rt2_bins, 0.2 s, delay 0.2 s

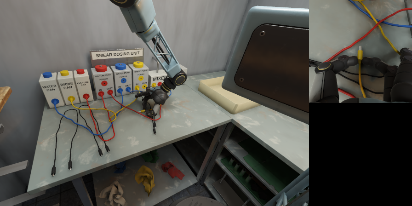R 638 -50 809, 34 46 -82, 91 -37 17, 10, tips 0 -19 157, 30 114 165, 0 14 159, -30 111 168. Camera 118 391 1332, 59 -58 -56, -67 -74 7

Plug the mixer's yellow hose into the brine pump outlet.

0 128 129 126 130 128 128 220 128 127 129 128 128 128 128 127 128 128 135 122
